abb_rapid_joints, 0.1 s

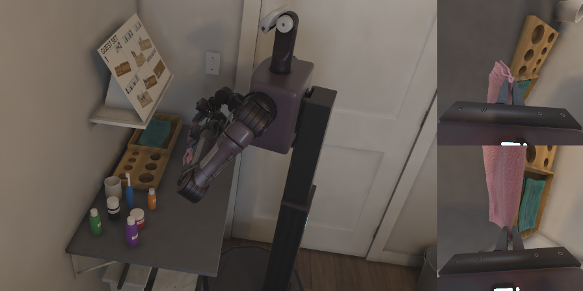R joints -22 -1 -3 132 5 -73 65, 453 -209 147, 61 3 -79, 73 36 58, 8. L joints 29 29 -74 125 -16 -95 26, 387 -3 146, 62 -1 -78, 72 40 57, 7. Torso joints 835. Base. Camera -203 1303 1160, 27 -77 -57, -92 -38 7
T_ROB_R: MoveAbsJ [-21.5,-1.5,-3.0,131.7,4.9,-72.6,64.5], vmax, fine, tool0;
T_ROB_R: g_MoveTo 8.1;
T_ROB_L: MoveAbsJ [29.1,28.8,-73.7,124.9,-16.4,-94.5,25.8], vmax, fine, tool0;
T_ROB_L: g_MoveTo 7.2;
Set_torso [834.9];
Set_base [0.0,0.0,0.0];

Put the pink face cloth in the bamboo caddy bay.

T_ROB_R: MoveAbsJ [-21.5,-0.8,-3.6,131.7,5.4,-72.5,64.9], vmax, fine, tool0;
T_ROB_R: g_MoveTo 7.1;
T_ROB_L: MoveAbsJ [28.6,29.2,-73.2,125.3,-16.5,-94.1,25.1], vmax, fine, tool0;
T_ROB_L: g_MoveTo 4.0;
Set_base [10.1,-42.5,-1.8];
